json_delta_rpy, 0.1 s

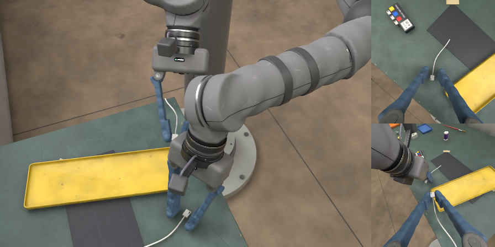R 583 77 951, 69 12 -72, 18 -98 0, 10. L 696 125 869, 32 -12 -94, -34 -94 0, 26. Camera 964 209 1505, -59 -17 -79, -28 96 0

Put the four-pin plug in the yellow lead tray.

{"right": {"position": {"x": 1.1, "y": -1.6, "z": 0.1}, "rotation": {"roll": 0.1, "pitch": 0.3, "yaw": -1.2}, "grip": 0.00}, "left": {"position": {"x": 0.0, "y": 0.0, "z": 4.9}}}
